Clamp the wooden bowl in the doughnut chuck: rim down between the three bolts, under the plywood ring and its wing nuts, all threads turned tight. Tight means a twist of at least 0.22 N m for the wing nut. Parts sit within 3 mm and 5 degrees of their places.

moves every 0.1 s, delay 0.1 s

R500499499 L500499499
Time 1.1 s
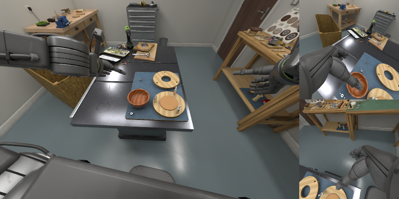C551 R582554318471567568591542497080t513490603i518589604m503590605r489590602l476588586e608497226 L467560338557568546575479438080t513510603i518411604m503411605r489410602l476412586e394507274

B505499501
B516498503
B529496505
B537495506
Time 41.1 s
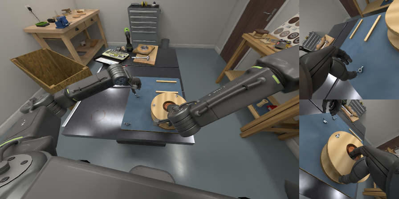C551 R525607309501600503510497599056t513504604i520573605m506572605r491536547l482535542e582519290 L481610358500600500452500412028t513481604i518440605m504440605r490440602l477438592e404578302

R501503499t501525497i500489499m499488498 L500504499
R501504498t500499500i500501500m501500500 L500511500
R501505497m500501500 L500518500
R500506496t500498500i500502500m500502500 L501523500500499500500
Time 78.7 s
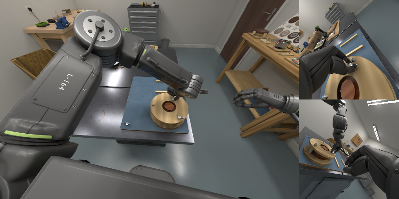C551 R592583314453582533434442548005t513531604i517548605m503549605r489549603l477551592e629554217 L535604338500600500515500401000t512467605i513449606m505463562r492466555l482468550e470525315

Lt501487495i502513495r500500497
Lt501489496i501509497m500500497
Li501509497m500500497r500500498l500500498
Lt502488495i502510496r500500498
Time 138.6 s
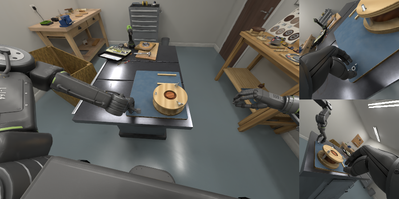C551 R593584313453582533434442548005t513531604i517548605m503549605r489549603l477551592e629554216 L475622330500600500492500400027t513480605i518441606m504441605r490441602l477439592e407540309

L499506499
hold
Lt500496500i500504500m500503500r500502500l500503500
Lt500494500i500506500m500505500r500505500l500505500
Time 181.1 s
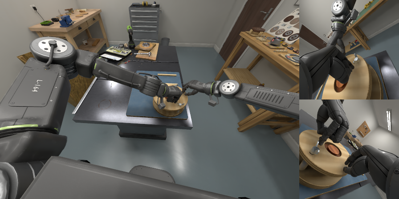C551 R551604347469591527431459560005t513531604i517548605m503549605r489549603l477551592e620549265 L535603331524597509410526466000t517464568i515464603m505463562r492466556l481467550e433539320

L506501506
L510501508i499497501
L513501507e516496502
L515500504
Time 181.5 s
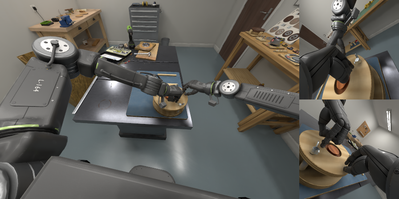C551 R551603347469591527431459560004t513532605i517548605m503549605r489549603l477551592e620549265 L537603333524597509410526466000t517463567i515461604m505463562r492466556l481467550e436538321

Rt493485501 L515500499
L514500495
Rt493484501 L512500490
L508500487
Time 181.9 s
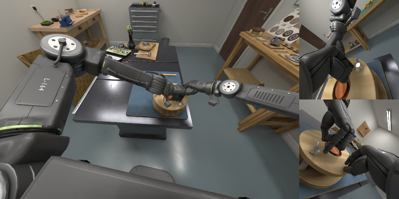C551 R551603347469591527431459560004t513532604i517548605m503549605r489549603l477551592e620549265 L541603333524597509410526466000t517463567i515461604m505463562r492466556l481467550e440538321

L504500485
L499500485
L494500486
L490501487
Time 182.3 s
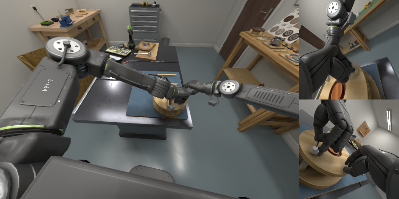C551 R551603347469591526431459560004t513531604i517548605m503549605r489549603l477551592e620549265 L543603328524597509410526466000t517463567i514460605m505463562r492466556l481467550e441539322

L487501489
Rt492485502 L484501494
L483500499
L483500505i501505498
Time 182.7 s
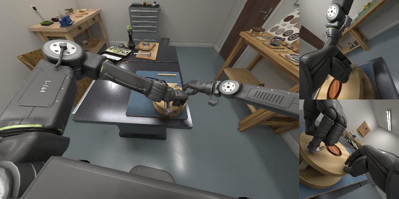C551 R551603347469591527431459560004t513532603i517548605m503549605r489549603l477551592e620549265 L539603324524597509410526466000t517463567i514455606m505463562r492466556l481467550e436541321

Rt492484503 L484500512
L486500517
L491501519i500504499
Rt494484502 L498501518i500502499e503491499
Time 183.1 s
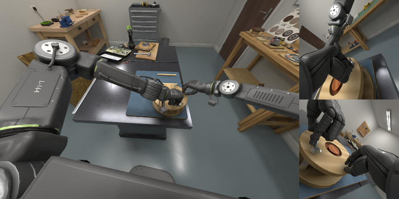C551 R551603348469591527431459559005t511531604i517548605m503549605r489549603l477551592e620549265 L535603327524597509410526466000t517463567i515462604m505463562r492466556l481467550e433540321

Rt495485502 L504501517i500502499
L509500514i500499500
Rt496485502 L513500509i499496502
L515500505i499496502
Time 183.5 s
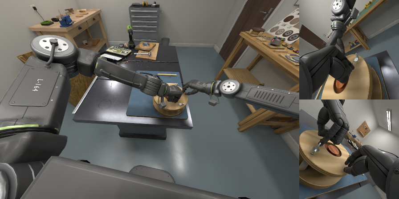C551 R551603347469591527431459560005t512531605i517548605m503549605r489549603l477551592e620549265 L536603332524597509410526466000t517463567i515465602m505463562r492466556l481467550e435537321

L515500500i499497501
L514500496
L512500492
Rt496485501 L509500488
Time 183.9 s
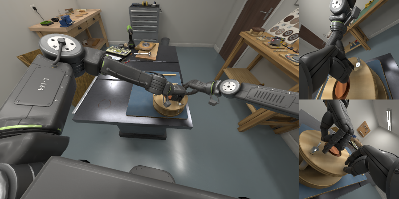C551 R551603347469591527431459560004t512531605i517548605m503549605r489549603l477551592e620548265 L541603332524597509410526466000t517463567i515462604m505463562r492466556l481467550e441538321

L505500486
L501501485
L496500485
L491500487
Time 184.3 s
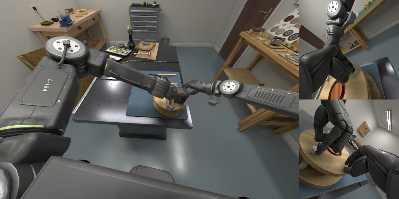C551 R551603347469591527431459560005t513531603i517548605m503549605r489549603l477551592e620549265 L543603328524597510410526466000t517463567i515461604m505463562r492466556l481467550e441540322

L487501488
L484501493i500500501
Rt495485503 L483501498i500501500
L483500504
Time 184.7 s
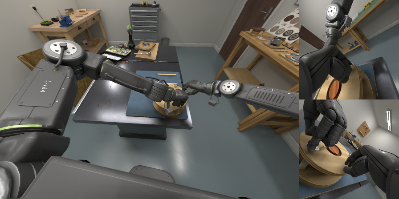C551 R551603347469591527431459560004t513531603i517548605m503549605r489549603l477551592e620549265 L540603325524597509410526466000t517463567i514457605m505463562r492466556l481467550e438541321

L484500510i501506498
L486500513i501509497
hold
hold
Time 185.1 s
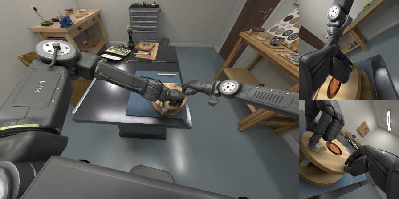C551 R550603348469591527431459559002t513533603i517548605m503549605r489549603l477551592e619549266 L535603326524597509409526467000t517463567i515455606m505463562r492466556l481467550e433540321

Li500508498
Rt496482503
L495501506i500509497
L495498506
Rt496481503 L493487507e497485497
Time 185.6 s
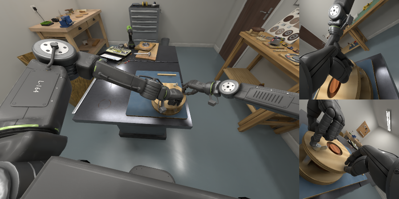C551 R550603348469591527431459559003t513533604i517548605m503549605r489549603l477551592e619549266 L535603326525597508409526467000t517463567i515456606m505463562r492466556l481467550e433540321

L488474509501499499500i500509497e491472492
L469470517502500497500i500508497e468471485
R499503499t495480503i500501500m500501500l500501500 L447475524502502494500e447478476
R499491499 L431481530503503491500i499500500e436481468
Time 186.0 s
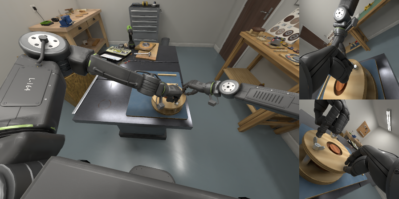C551 R551603347469591527431459559003t514532604i517548605m503549605r489549603l477551592e620549265 L530596329526596510410528467000t517463567i515464603m505463562r492466556l481467550e424532316

R499479500500500499500t494477502i500503500m500502500r500502500l500502500 L426484533503503490500i499496501
R497472502498500497500m500502500l500502500 L431486529503503491500i500498501
R495471504496501495500t500501499 L440488525502502492500
R492474507494502493500t503512499i500501500m500502500r500502500l500502500 L445488523502502492500i500499500e476482474
